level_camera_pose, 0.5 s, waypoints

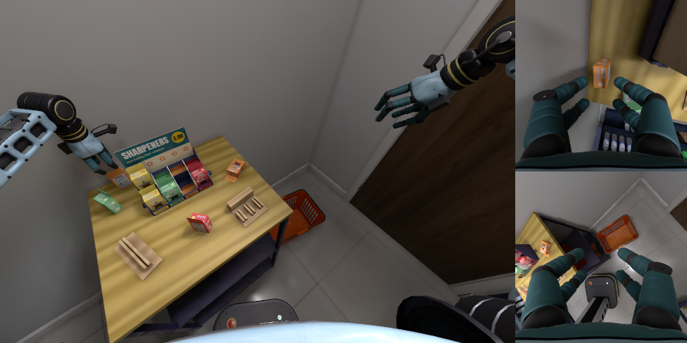R 365 285 441, -29 88 37, 94 33 -4, 44, tips 19 -30 131, 19 30 132, -19 30 131, -19 -30 131. L -505 442 405, -12 98 13, 66 18 -73, 34, tips 18 25 131, 19 -25 131, -19 -26 131, -19 26 131. Base. Camera 575, 0 77 64, 100 0 0
R591571360471588537594533496044t500500500i500500500m500500500r500500500 L374611351488598513566518427034t500500500i500500500m500500500r500500500 B500500500

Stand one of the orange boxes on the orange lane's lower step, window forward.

R592571360471588537595532497045t500499500i500501500r500499500 L374617351488598514566518427017t500491500i500509500m500508500r500492500
